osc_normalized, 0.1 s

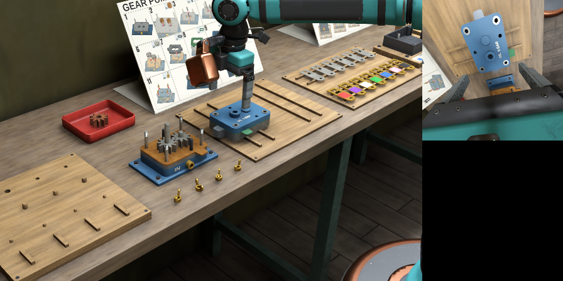R 564 -302 120, 0 0 -100, -44 90 0, 110. Camera 937 951 795, -22 -82 -53, -97 24 3

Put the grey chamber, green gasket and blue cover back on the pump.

[-0.035, -0.019, -0.068, 0.000, -0.001, 0.023, -1.00]
